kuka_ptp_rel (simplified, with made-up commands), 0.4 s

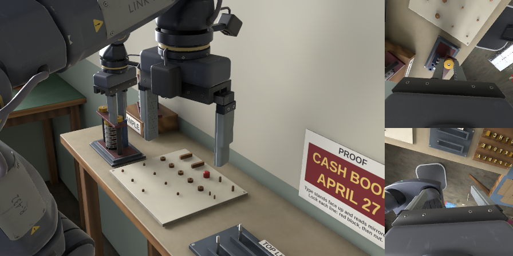R joints -5 -24 1 103 -20 102 3, 232 -306 300, 0 0 -100, 0 -100 0, 110. L joints -5 37 9 76 -26 74 -62, 541 166 116, -1 1 -100, -99 -11 1, 23. Torso joints 489. Camera -198 -657 567, 72 56 -41, 62 -79 0

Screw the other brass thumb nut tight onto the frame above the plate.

L: PTP_REL {A1 5.67, A2 0.67, A3 9.16, A4 0.31, A5 -5.36, A6 1.45, A7 -43.16}
L: GRIP(0.4)
